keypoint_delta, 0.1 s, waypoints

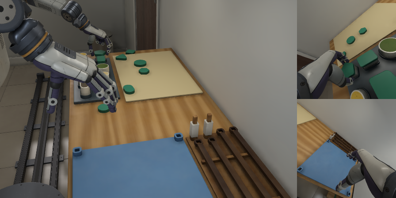R -136 309 499, 0 100 0, 98 0 21, 96, tips 15 -12 123, 21 106 124, 4 106 125, -13 107 122, -28 104 102. L -232 523 1311, 1 100 -2, -97 1 -23, 52, tips 16 -12 125, 25 -79 125, 6 -79 124, -10 -43 56, -22 -42 51. Base. Camera 582, 0 51 86, 100 1 0

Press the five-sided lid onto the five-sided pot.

R500501500 L500500499490500500509500504t500503500i500496500m501494501r500502505l500502505 B500501500
